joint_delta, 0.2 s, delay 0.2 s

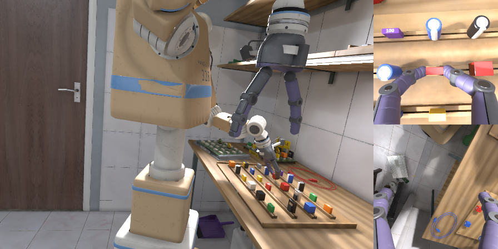R joints 150 59 -121 143 -81 34 129, 241 -343 1139, 0 0 -100, 77 64 0, 126, tips 0 -74 146, 0 74 147. L joints 15 23 -52 104 31 -83 130, 420 231 851, 49 16 -86, 31 -95 0, 19, tips 0 17 145, 0 -19 146. Torso joints 590. Base. Camera 158 -745 1204, -14 97 -19, 98 16 11

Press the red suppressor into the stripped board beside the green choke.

R500500500501500500501500t500500500i500500500 L511552525611515407475485t500475488i500538479 B500500500
